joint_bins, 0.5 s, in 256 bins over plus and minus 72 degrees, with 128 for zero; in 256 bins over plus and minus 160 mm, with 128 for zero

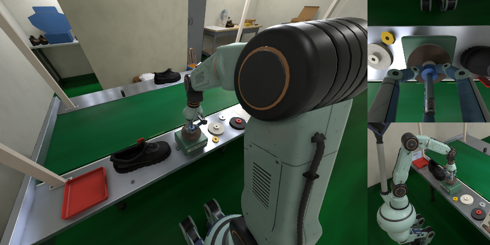R joints 12 7 106 3 55 -73, 416 -89 141, 1 1 -100, 52 86 1, 26, tips 0 -20 146, 20 11 146, -17 10 146. Torso joints 165. Base. Camera 51 169 618, 62 -35 -70, -50 -87 0

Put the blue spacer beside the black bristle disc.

129 122 118 128 144 128 19 128 130 127 126 127 127 130 127 128 128 128 128 128
